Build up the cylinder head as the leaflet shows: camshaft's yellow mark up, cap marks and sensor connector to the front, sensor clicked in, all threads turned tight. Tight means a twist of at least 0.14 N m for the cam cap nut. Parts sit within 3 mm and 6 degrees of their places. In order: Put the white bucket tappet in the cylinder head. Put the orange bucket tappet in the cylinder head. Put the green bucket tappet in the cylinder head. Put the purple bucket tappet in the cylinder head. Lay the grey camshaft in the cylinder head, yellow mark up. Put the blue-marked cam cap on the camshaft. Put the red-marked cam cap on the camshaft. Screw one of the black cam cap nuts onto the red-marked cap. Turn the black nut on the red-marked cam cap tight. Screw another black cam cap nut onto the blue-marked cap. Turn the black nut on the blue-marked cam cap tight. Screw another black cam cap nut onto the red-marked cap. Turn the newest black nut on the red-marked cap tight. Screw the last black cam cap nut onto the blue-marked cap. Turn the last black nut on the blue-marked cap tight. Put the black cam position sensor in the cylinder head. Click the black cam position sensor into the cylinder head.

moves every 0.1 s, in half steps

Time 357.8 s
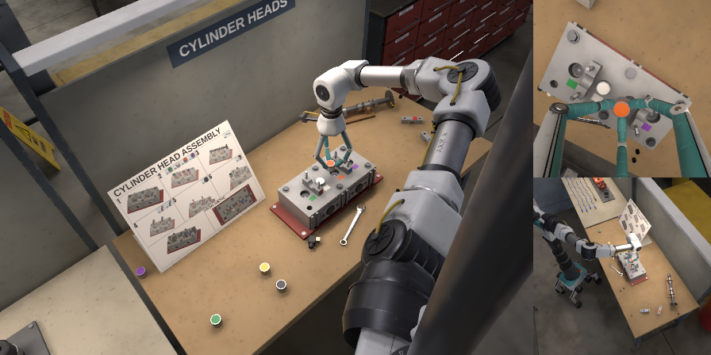C549 R521747474500600499575500566024t500480699i516509699m484509699e582641417

R521510513
Rt500510497i487491495m512493496
Rt500508498i489492496m510494497
hold
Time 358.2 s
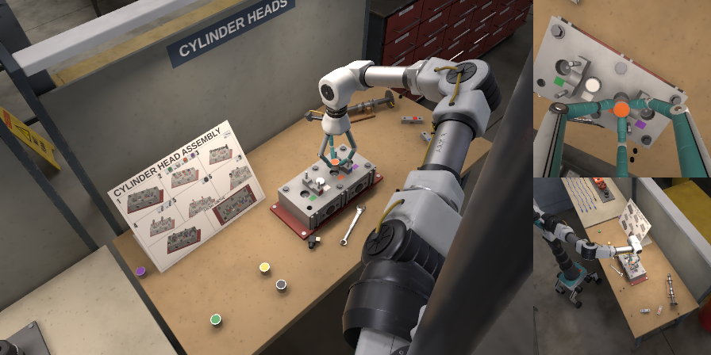C549 R524749476500600500577500564025t500480699i516509699m484509699e582641417

hold
R500498496501500502500
hold
R498508497
